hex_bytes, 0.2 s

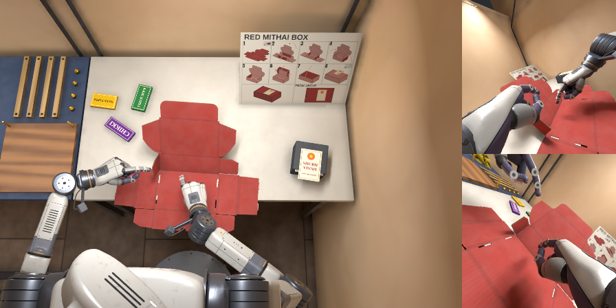R -142 1331 267, -7 96 27, -28 -28 92, 0, tips 33 78 95, 29 110 121, 5 40 64, -10 37 58, -22 38 54. L -321 1253 300, 60 80 1, -68 52 -51, 0, tips 32 -78 95, 28 -110 121, 6 -40 64, -10 -38 59, -22 -38 55. Base. Camera 2188, 0 96 29, 100 0 0

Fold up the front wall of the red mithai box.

7D380980294A830776FFF80080080080080080080080080080080080080080080092599385A8A77D6783FFF800800800800800800800800800800800800800800800800800800
